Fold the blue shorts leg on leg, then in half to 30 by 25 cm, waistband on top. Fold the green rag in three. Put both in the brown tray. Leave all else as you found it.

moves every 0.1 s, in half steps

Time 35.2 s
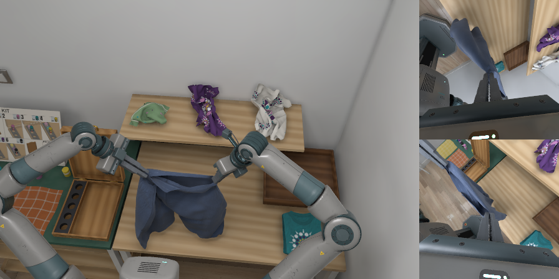C550 R504773437460590518580524556004e591745374 L443772443559581503533473590005e334745399

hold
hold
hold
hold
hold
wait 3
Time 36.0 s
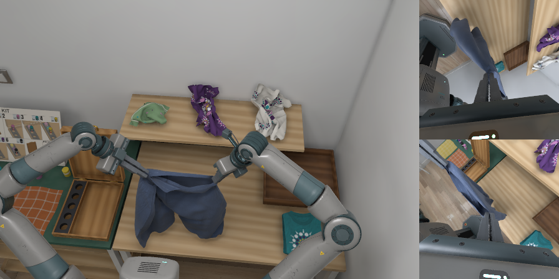C550 R504773437460590518580524556004e591745374 L443772443559581503533473590005e334745399

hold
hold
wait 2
R508498481498502496500 L487498485499498506500e498504502
R506500461496502496500 L485498465497498506500e492510505
R502502434492502497500 L482502437493500507500
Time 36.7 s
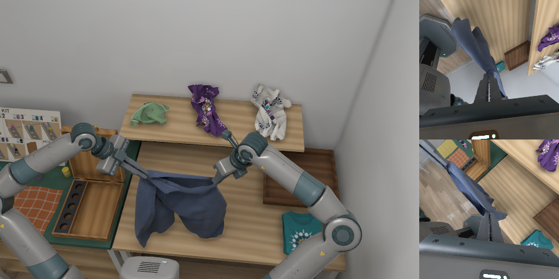C550 R504773434460590517579524556003e591744373 L442773441558581502534473590005e333746399

R500506412490500497500 L480508413489500509500
R498512396487500495500e521514484 L481514401487502509500
R498518392486500495500e521516484 L482520397485502509500
R498528396482500496500e521516484 L483528399483502510500
R497540404480498496500e519514484 L483540405481504512500
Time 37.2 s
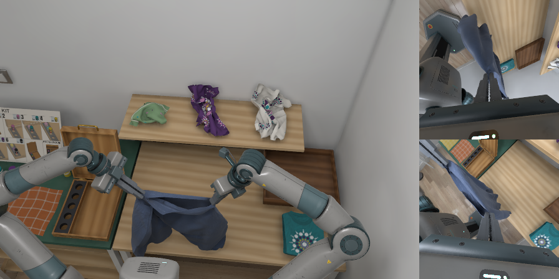C550 R502777415461592510579528555003e596747368 L441776421556583494537482591004e329748395

R499558424480498496500e518518494 L485560427481504512500
R503576447480500496500e518524504 L489578449483506512500
R505590471484502496500e519530512 L493592472487506509500
R507598485486502495500e520534516 L495600486491504507500
R507602491489502495500e520538518 L495602494493502507500
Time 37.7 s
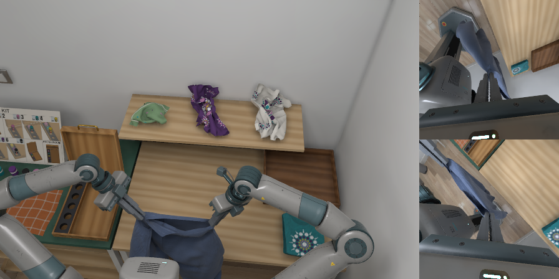C550 R501793404462592498579534552003e600752368 L440793411551584482541494591004e326752397

R509602493492504497500e518538518 L494602497494502505500
R509602493492504497500e518538516 L494602497496502504500
R510602495492504497500e516538519 L496602496496502504500
R510604495492502497500e512538523 L496602496497502506500
R510604497494504497500e512538523 L496602498497504506500
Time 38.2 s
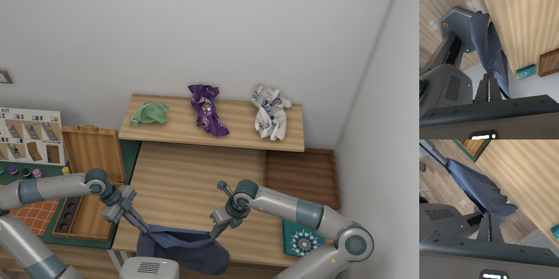C550 R501815403462592493580536549003e603760372 L440815410550584478543498590004e325760403

R510602501498504496500e512536521 L496602504501504506500
R513602507501506494500e512534519 L499602510507502505500
R516600519507506493500e510534519 L502600520513502505500
R519598530509506493500e508536521 L505596532516500504500
R520594542512506495500e506536522 L508592545518500504500
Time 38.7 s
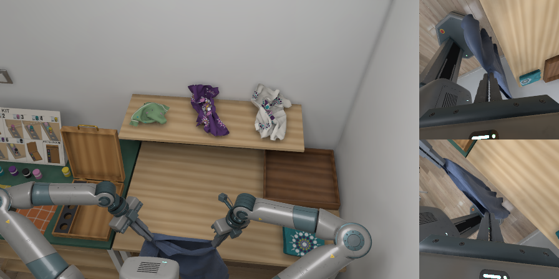C550 R503836406463593496581534547003e606768376 L442836413549585481546494589004e327765410

R523590552512508495500e504536524 L509590553518500504500
R524584560511508493500e504534526 L510586561516500504500
R526580564511508493500e501534528 L510582565516500504500
R526578568511508493500e501534528 L511580571518500504500
R527576570513508493500e499534528 L513576573518500504500
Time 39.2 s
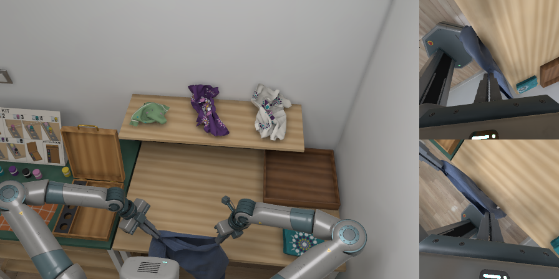C550 R506854419465594504584529546003e606776382 L446854425548587490547484587004e333770418

R527574574514508495500e497534528 L513574577520500504500
R527570578516508495500e495532529 L514570581520500504500
R528568582518510494500e493530529 L512568585523500506500
R528564586521512492500 L512564587525498506500e542528542
R528560590521514492500 L513558593527498506500e534542541
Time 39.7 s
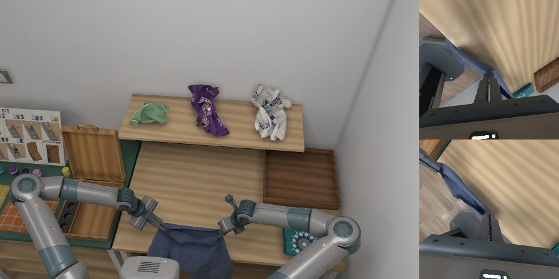C550 R511869435467593516586522545003e606783387 L450869441547588502548472583004e342774427

R529554594522514494500 L513554595529496505500e526562540
R529550594522514494500 L513550599529496505500e522570538
R529546596522514494500 L513548601527496506500e527562536
R529544600522514494500 L514544603527496506500e533548533
R529542600522514494500 L512542603527496506500e527556530
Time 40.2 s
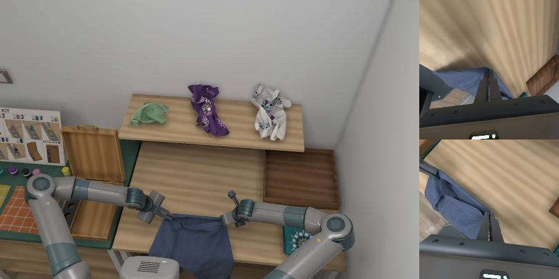C550 R515880455471590532590514541003e603789393 L455880461546587518549458577004e347787435

R530540602522514494500 L512540605527496506500e525562528
R528536602522514494500 L510538606527496506500
R526534604522514494500 L508534608526496504500
R526532604520516494500 L508532610524496504500
R524530604520516494500 L508530610523494506500e540538524
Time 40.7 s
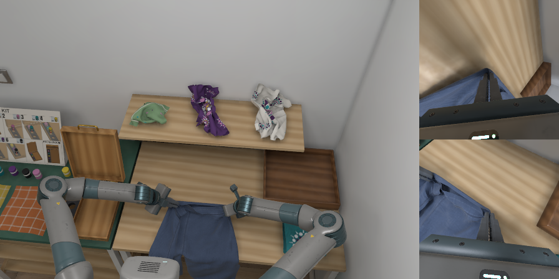C550 R519888476476585547593507535003e600797400 L459888482545583533549446568004e353798440

R524528604518516494500 L506530610521492506500e544534524
R524526604518516494500 L506528610521490506500e548530524
R524526606516516495500 L504526610521490506500e548532522
R522522606516516495500 L504524610521492506500e552530521
R522520604516516497500 L502522608521492506500e550534519
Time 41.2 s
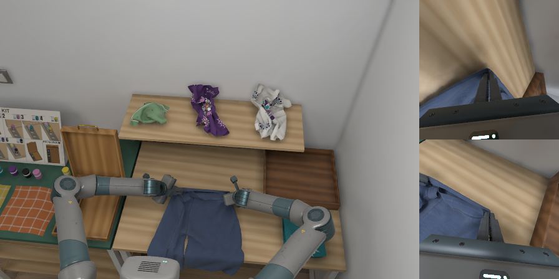C550 R522893498483580557596501528003e593804409 L463893504542579545549439562004e362804445

R521516594516514497500 L501518600518492504500e548532518
R520514583514512497500 L498512589516492504500
R518508565512512495500 L496508569512492503500
R514506547 L493506551
R513502527 L491504531506494503500
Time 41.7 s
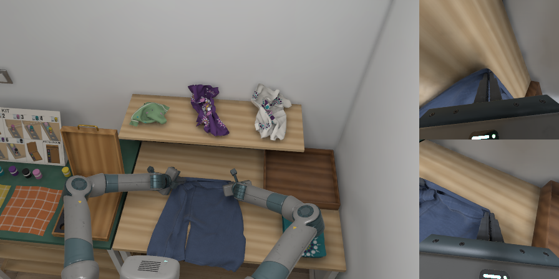C550 R524896514488575565598498522003e587809415 L465896521540575553548434557004e370809448

hold
hold
hold
hold
hold
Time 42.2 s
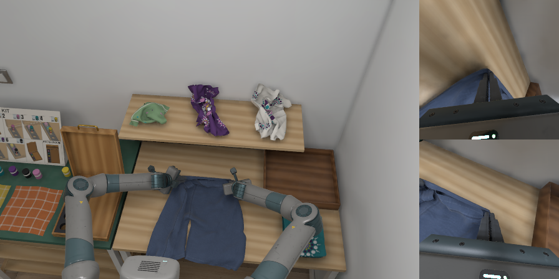C550 R525896516488575565598497521003e586809415 L465896522539574554548433557004e371810448

hold
hold
hold
hold
hold
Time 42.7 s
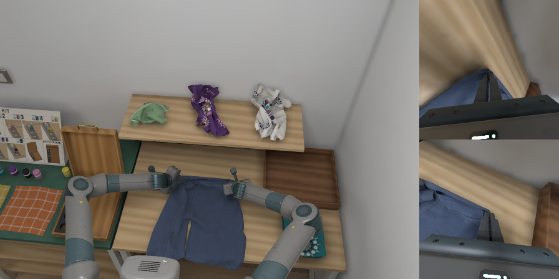C550 R525896516488575565598497521003e586809415 L465896522539574554548433557004e371810448

hold
hold
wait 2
R511502511502506500500 L489502515
R512504525 L491502529502496502500
R514506543502508500500 L493504549504494504500e531508507
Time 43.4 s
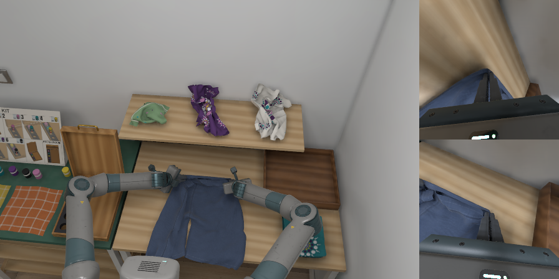C550 R525897518488574566598498520003e585810416 L465897524539574555548433556004e372810448

R516506559504508498500 L496506563506494503500e541510510
R516508567504510498500 L497508571506494503500e551512511
R516508569504510500500 L497508573506494503500e555514511
R516508569504510500500 L499506572508494503500e557520511
R516508569504510500500e447518533 L499506572508494503500e557526509
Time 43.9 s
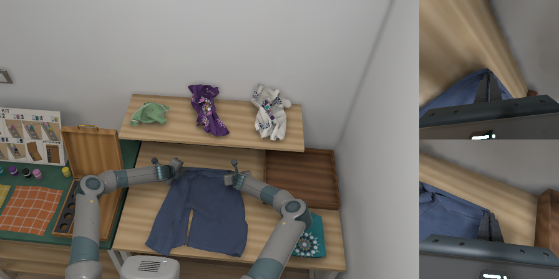C550 R526898532490573568599498517003e578812421 L467898538538572558548431554004e381811450

R516508569506510497500e443520535 L499506574508494503500e563530508
R515506571 L499506574508494503500e563530504
R515508571504508500500 L499506574e569536504
R514506569504510500500 L499506572508494501500e568540502
R514506563504510500500 L498504566
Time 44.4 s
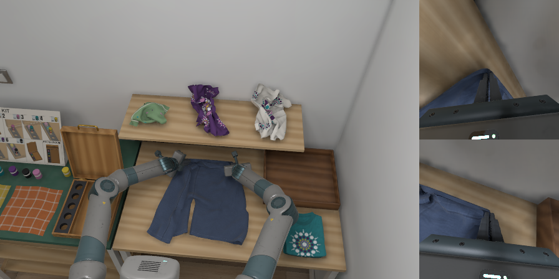C550 R528900547492571570599498513003e566816428 L469900553537570561548429552004e393817451

R513506553504508500500 L497502558506496503500
R512504541504506500500 L496502545506496503500
R511502529 L495502533
R507502515
hold
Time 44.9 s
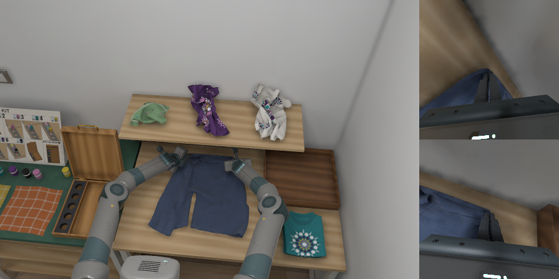C550 R529901555493570571599498511003e559820431 L471900561536568563548428550004e402824451

L488500503
hold
hold
R506500497500504498500
hold
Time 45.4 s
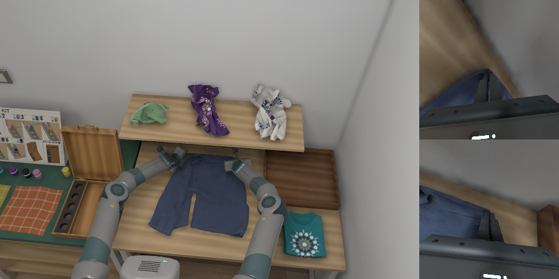C550 R529901555493570571599498511003e558820431 L471900561536568564548428550004e402824451

hold
hold
R506500497502504500512 L490500499500496502510
hold
hold
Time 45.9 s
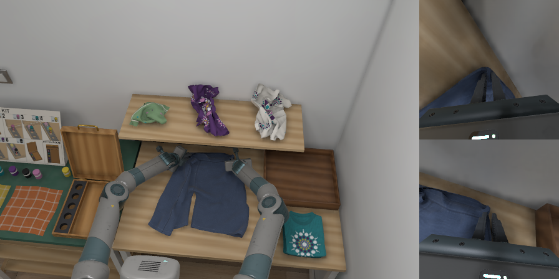C550 R530901555495569572600498510015e559820431 L470900562535569564548428551014e402824451

hold
R496498496500500500517 L497500494500500500518
hold
L495510492
hold
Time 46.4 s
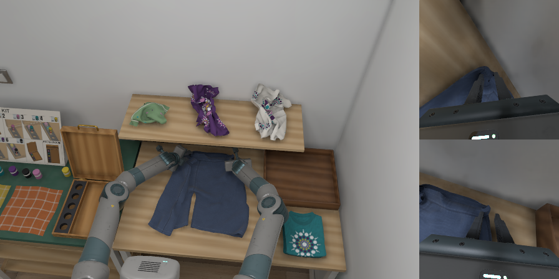C550 R530901555495569572600498509032e558820431 L470899562535568564547428550030e402824451

L497508492498498500504
hold
R499494494500500500504 L493504491498500502504
R503484488 L487494485
R508468479 L478478476500500502505
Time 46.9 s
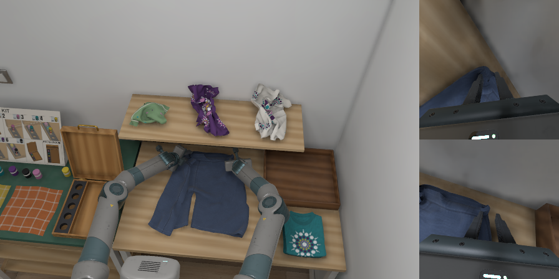C550 R530900554495569572600498509036e559820431 L469898561535568564547428551038e401823451

R511450469 L469460469
R510442459498502500505 L466446461500502504500
R506440451496502500500 L468440457503508508500
R499444448492504503500 L469446453505516514504e452438498
R497450446490504503500 L472456454508522519500
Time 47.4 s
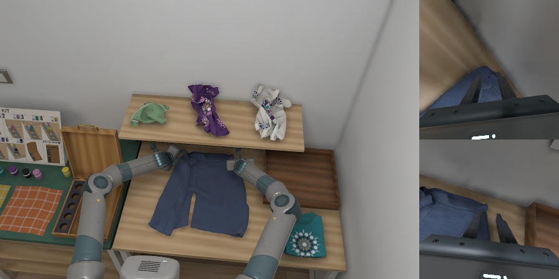C550 R532889546495571570600499508041e569810427 L462889554534568564554429546043e388810451

R495454446488504503503 L472460454510526523500
R495458444488504503500 L473464452510528525500e453468492
R493458442488506503500 L475464452511528527503e451474489
R492460440488506503500 L475466452511528527500e459472490
R492464438486506505504 L477470452511528527500e467466489
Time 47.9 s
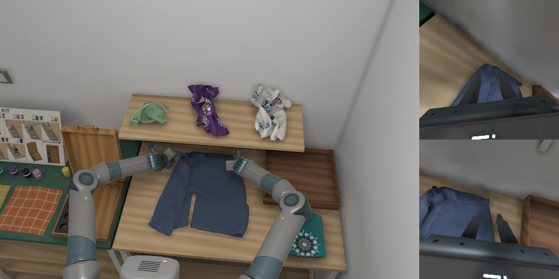C550 R531880534496576565600502504048e575800422 L457881545534570563574439528046e377800449

R492466436486506505500 L479474452513528527500e473460488
R492472436488504505500 L484482453510526525503e475474490
R493476442490504503500 L486486457510524521500e473490492
R494482452490504503500 L489492463508520517500e475502494
R493488465 L491494473505514514500e484502496
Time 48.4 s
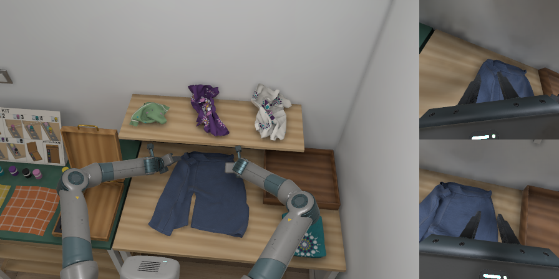C550 R530875523496581559600505500048e580794418 L454878536534571562586450510049e370795446

R496492474 L494498482503510510500
R497496486498500500500
R499496492 L499498494
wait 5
R498498498 L498500496
R496498498
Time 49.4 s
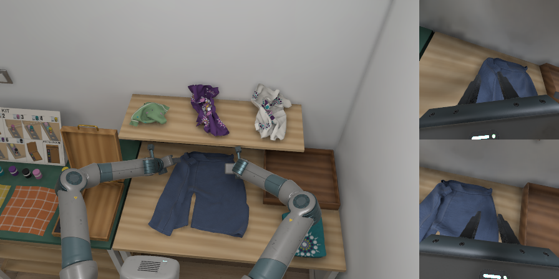C550 R529875521496582557600505500048e581792417 L454878535533571562588453506049e369794446

hold
L498498498
hold
hold
hold
R499498494 L499498494 B501500500
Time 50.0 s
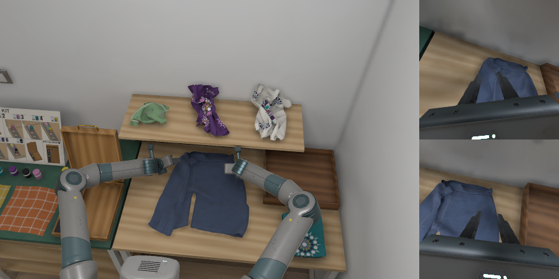C550 R529875521496582557600505500048e581792417 L453878535533571562588453506049e368795446

R499498490 L499498490 B503500500
R499498486 L499498484 B506500500
R498498482 L498500480 B508500500
R498500478 L498500476 B510500500
R497498470 L495498472 B511500500
